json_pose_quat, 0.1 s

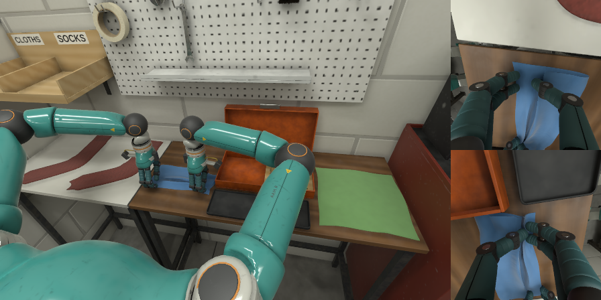R 495 -63 16, -4 1 -100, -99 15 4, 0, tips 0 -5 142, 12 7 145, -12 6 145. L 503 118 17, -2 0 -100, 100 0 -2, 18, tips 0 17 145, 12 -17 146, -12 -18 146. Base. Camera -34 -280 596, 77 18 -61, 17 -98 -7
{"right": {"position": [0.495, -0.063, 0.016], "rotation": [0.012, 0.653, -0.757, -0.014], "gripper": 0.000, "thumb": [0.000, -0.005, 0.142], "index": [0.012, 0.007, 0.145], "middle": [-0.012, 0.006, 0.145]}, "left": {"position": [0.503, 0.118, 0.017], "rotation": [0.010, -0.706, -0.708, 0.007], "gripper": 0.018, "thumb": [0.000, 0.017, 0.145], "index": [0.012, -0.017, 0.146], "middle": [-0.012, -0.018, 0.146]}, "base": [0.000, 0.000, 0.000]}

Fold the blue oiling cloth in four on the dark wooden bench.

{"right": {"position": [0.495, -0.063, 0.015], "rotation": [0.013, 0.653, -0.757, -0.014], "thumb": [0.000, 0.004, 0.138], "index": [0.012, -0.001, 0.141], "middle": [-0.012, -0.001, 0.142]}, "left": {"position": [0.504, 0.118, 0.013], "rotation": [0.011, -0.706, -0.708, 0.008], "gripper": 0.002, "thumb": [0.000, 0.007, 0.141], "index": [0.012, -0.009, 0.144], "middle": [-0.012, -0.009, 0.144]}}
